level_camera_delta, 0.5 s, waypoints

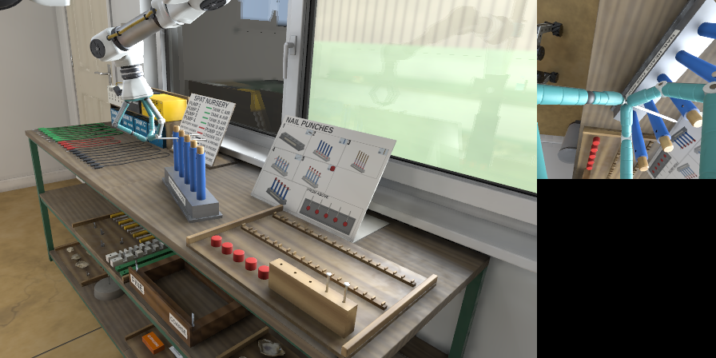R -338 320 1123, 17 98 2, 86 -16 49, 5, tips 0 -12 167, 6 4 167, -6 3 167. Base. Camera 509, 1 34 94, 100 -4 0

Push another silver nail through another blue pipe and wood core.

R495531522506506503495t500500499i496499498m504499498 B500500500
